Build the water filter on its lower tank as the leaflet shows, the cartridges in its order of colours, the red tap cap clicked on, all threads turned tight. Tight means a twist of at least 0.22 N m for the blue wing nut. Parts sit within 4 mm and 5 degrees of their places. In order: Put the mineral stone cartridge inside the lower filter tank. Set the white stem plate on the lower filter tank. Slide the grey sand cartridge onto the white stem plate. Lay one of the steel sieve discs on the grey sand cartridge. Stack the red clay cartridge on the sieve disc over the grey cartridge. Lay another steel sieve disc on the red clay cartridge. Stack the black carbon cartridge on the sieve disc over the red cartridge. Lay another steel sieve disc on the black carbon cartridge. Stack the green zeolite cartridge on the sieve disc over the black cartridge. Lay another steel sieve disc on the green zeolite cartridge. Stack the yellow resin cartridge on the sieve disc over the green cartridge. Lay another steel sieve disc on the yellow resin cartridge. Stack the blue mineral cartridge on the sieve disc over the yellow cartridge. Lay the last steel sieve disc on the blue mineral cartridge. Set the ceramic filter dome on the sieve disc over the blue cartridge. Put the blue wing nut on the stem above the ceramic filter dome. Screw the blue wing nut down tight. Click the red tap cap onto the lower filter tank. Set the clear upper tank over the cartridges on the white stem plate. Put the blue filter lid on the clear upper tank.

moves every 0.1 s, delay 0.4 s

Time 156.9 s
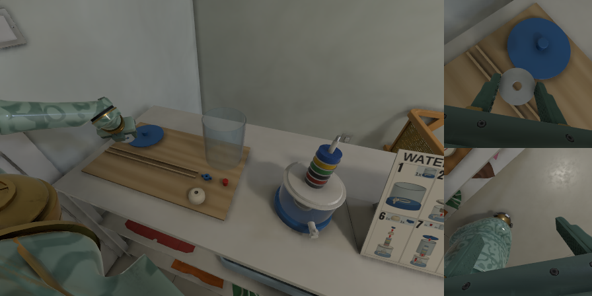C542 R609656216500600500572500431110e613563155 L412614389485582555597501525052e382542303 E536542

L562477485500519499500
L562478484500519500500
L561478482499519500500
L561477480499520499500
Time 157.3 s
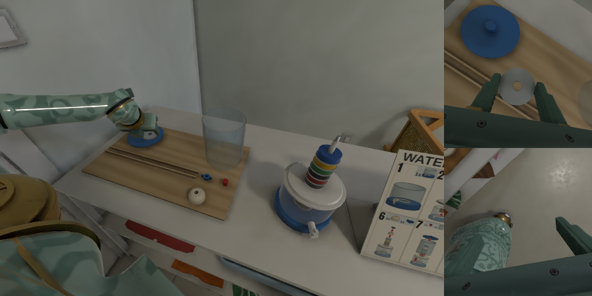C542 R609657216500600500572500431110e613563154 L439604383501582557600501497052e384542307 E536542

L561477478500520499500
L559478476500519500500
L558478474500519500500e527501526
L557478472500519500500e531499526
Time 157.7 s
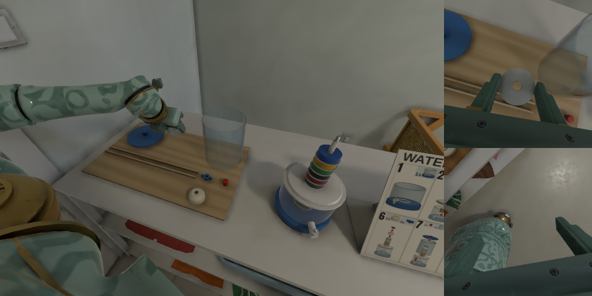C542 R609656216500600500572500431110e613563154 L466594375517583553595501468052e391545316 E536542

L556478471500519500500
L555479470499519499500
L555478469499519499500
L554478468500518500500
